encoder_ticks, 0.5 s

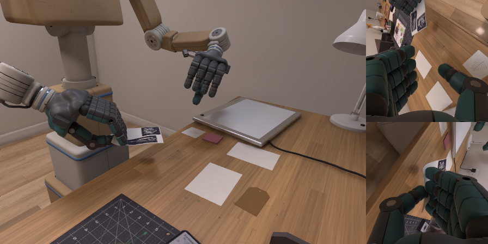R joints -20 6 107 58 -59 -71, 390 -134 108, 53 64 -56, 35 44 83, 0, tips 0 -13 181, 43 7 184, 14 7 184, -14 7 184, -43 7 184. L joints 5 22 92 75 -82 -57, 464 166 174, 18 -79 -59, -44 47 -77, 45, tips 0 37 181, 43 -34 183, 14 -34 183, -14 -34 183, -43 -34 183. Torso joints 662. Camera 860 -484 405, -53 74 -41, 81 59 3
1821,2117,3261,2709,1372,1237,0,0,-13,181,43,7,184,14,7,184,-14,7,184,-43,7,184,2109,2303,3092,2898,1116,1402,45,0,37,181,43,-34,183,14,-34,183,-14,-34,183,-43,-34,183,662

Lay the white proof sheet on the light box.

2002,2159,3160,2760,1180,1182,0,0,-9,179,43,5,183,14,5,183,-14,5,183,-43,5,183,2175,2230,3015,2859,1029,1196,46,0,37,181,43,-34,184,14,-34,184,-14,-34,184,-43,-34,184,662
